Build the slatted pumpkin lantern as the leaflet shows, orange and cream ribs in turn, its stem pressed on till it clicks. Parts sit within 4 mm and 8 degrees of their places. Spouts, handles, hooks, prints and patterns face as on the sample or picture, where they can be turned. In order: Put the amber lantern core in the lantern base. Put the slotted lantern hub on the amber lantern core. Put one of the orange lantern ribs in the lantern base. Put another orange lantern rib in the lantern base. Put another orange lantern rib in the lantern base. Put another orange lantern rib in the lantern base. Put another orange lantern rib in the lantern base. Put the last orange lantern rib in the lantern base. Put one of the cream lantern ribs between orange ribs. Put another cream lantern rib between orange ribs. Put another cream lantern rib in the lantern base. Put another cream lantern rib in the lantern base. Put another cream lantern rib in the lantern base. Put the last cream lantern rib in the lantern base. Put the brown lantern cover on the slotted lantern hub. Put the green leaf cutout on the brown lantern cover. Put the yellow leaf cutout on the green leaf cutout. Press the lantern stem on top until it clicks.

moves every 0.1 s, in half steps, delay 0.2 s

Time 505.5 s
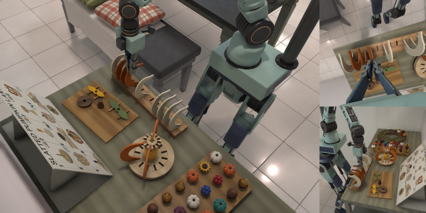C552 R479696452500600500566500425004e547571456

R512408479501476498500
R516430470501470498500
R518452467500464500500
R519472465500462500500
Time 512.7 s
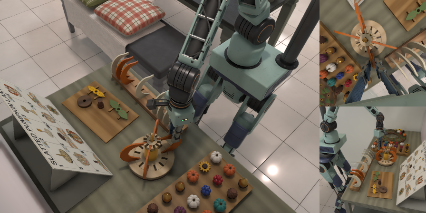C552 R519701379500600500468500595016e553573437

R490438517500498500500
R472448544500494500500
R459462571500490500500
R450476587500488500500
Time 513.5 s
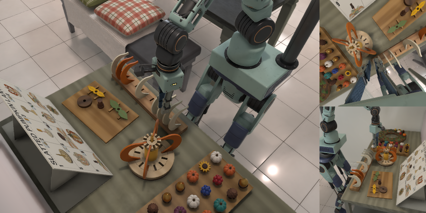C552 R508683398499600499459501591016e561566451

R448498590502488501500
R446498594502488501500
R446500594502486501500
R446500594500486500500e479506530
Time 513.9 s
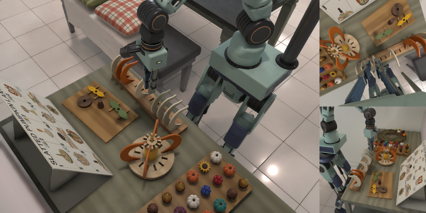C552 R496682418500600499450501587016e560566457

R448502590500486500500e476508533
R447506592502486501500
R449512589502488501500
R453524580502490501500
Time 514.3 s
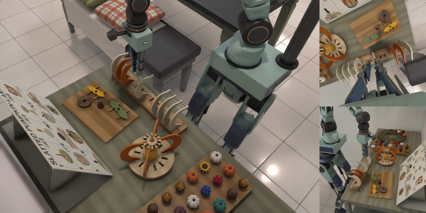C552 R484682439500600499441501581016e555567463

R461534568501490503500
R479534539
R492526516
R499518502
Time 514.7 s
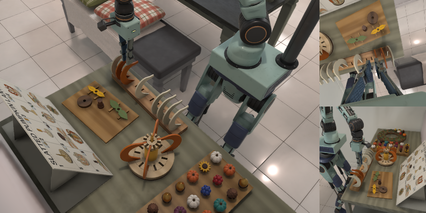C552 R474687456500600499434501575016e547571469

R498510499
hold
hold
hold
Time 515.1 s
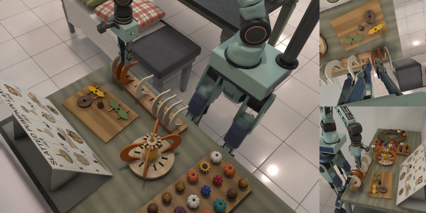C552 R472691458499600500434500575016e545572469

R500516500
R500530500
R500538500
R500538500
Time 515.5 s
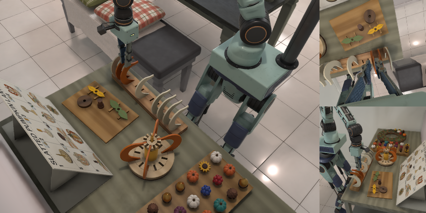C552 R473694458499600500434500575016e544573469

R500530500500500500500
R500520500
hold
hold
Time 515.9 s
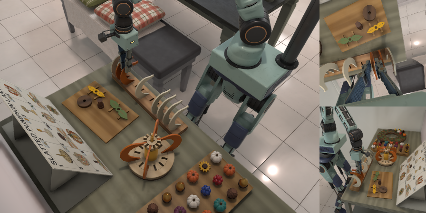C552 R472701458500600500434500575016e540575469

R500500500500500500484
R500500500
hold
hold
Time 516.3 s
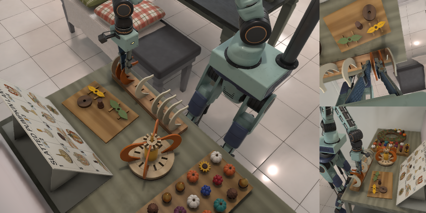C552 R472701458499600500434500575014e540575469

hold
hold
hold
hold
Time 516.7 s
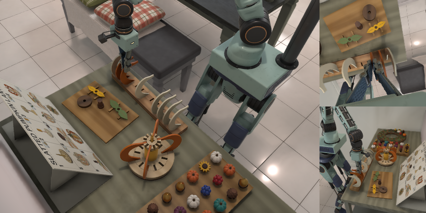C552 R472701458499600500434500575004e540575469

R500478500
R500452500
R503424495500496500500
R507408486500492500500
R512402470500486500500
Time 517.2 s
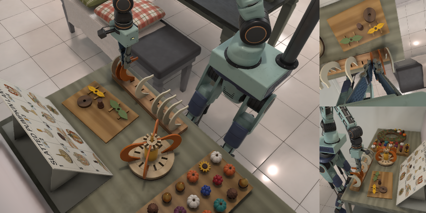C552 R473694458499600500434500575004e542574469

R519410456501478498500
R524428441501470498500
R530448428499466497500
R532468424498464499500
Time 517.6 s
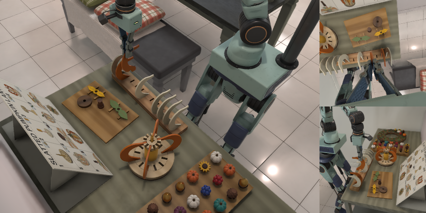C552 R476674451499600500424499565004e553568467

R532482424500464500500
R530492428500464500500
R529494425498464499500
R531494426499464497500
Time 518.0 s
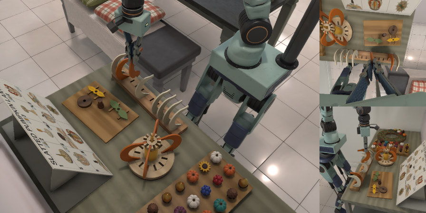C552 R483668434499600500410499543004e560566464

R531494426500464500500
R531496426500464500500
R532496424498462499500
R530496428498464499500e491504491
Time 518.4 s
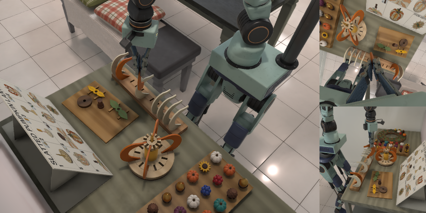C552 R490666418500600500401499516004e561565461

R531494426498464499500
R531494426500464500500
R532496424500464500500
R531496426498464499500
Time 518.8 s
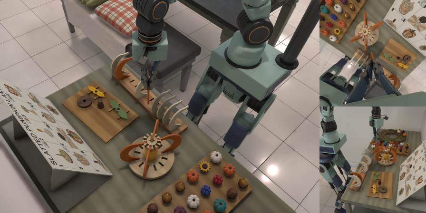C552 R497665402500600500401500488004e559566458

R530494428498464499500
R531494426498464499500
R531496426499464502500
R531500426499464502500
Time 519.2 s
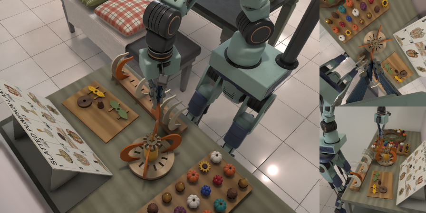C552 R504664386500600500408500462004e556568453

R530502428498464499500
R531508426498464499500
R529518430500466500500
R523532447500474500500
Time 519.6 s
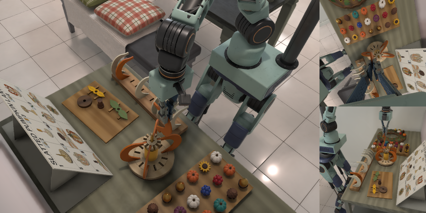C552 R511664370500600500422500438004e551571446

R515546465498484499500
R508568484497492501500
R502584496e473522487
R500590500
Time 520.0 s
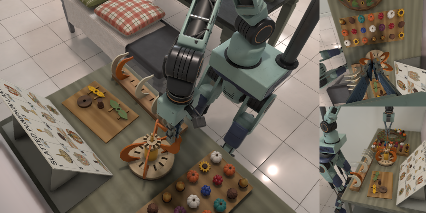C552 R516673360500600500434500425004e546576438

R499584502
R500560500
R500538500500500500500
R500518500
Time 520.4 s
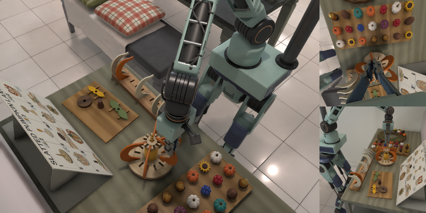C552 R516691360500600500434500425004e541581435

R499510502
hold
hold
hold
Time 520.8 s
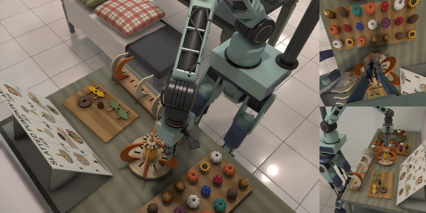C552 R516695359500600500434500425004e539583433

R500508500
R500516500
R500522500
R500520500
R502516501
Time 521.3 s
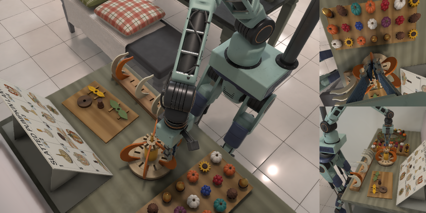C552 R516698359500600500434500425004e539584433

R500512500
R500508500
hold
hold
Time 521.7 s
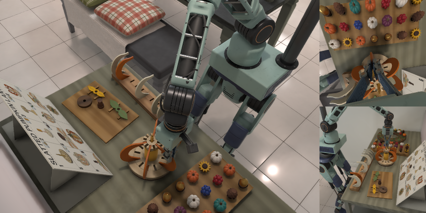C552 R516701360500600500434500425004e538585432

R500500500500500500510
hold
hold
hold
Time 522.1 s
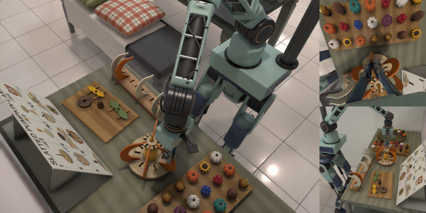C552 R516701360500600500434500425013e538585431

hold
hold
R500476500
R499452502
